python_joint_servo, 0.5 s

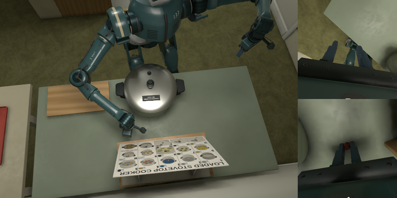R joints 71 56 -82 88 -101 82 -29, 492 -334 795, 0 -1 -100, 87 -49 0, 16. L joints 112 78 -92 116 -77 106 -124, 361 360 1021, 0 0 -100, 28 -96 0, 50. Torso joints 335. Base. Camera 746 -326 1962, -31 13 -94, 36 93 1
right.servo_j([1.237, 0.972, -1.434, 1.533, -1.758, 1.430, -0.501])
right.gripper.move(0.016)
left.servo_j([1.959, 1.360, -1.598, 2.020, -1.337, 1.852, -2.169])
left.gripper.move(0.050)
torso.move(0.335)
base.move(0.000, 0.000, 0.000)

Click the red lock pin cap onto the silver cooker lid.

right.servo_j([1.277, 0.984, -1.414, 1.559, -1.737, 1.484, -0.493])
right.gripper.move(0.007)
